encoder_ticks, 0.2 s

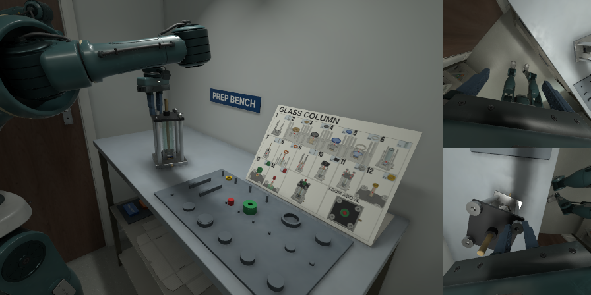R joints 107 51 -102 105 -80 89 -20, 451 -236 230, 0 0 -100, -95 30 0, 24. L joints 109 39 -82 108 -70 104 -107, 393 137 338, 0 0 -100, 0 -100 0, 110. Torso joints 489. Base. Camera -299 -676 412, 91 22 -36, 25 -97 3
3264,2633,889,3237,1143,3060,1815,24,3284,2491,1117,3278,1257,3230,829,110,489,0,0,2048

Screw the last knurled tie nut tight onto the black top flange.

3258,2634,887,3240,1137,3054,1816,1,3284,2491,1117,3278,1257,3230,829,110,489,0,0,2048
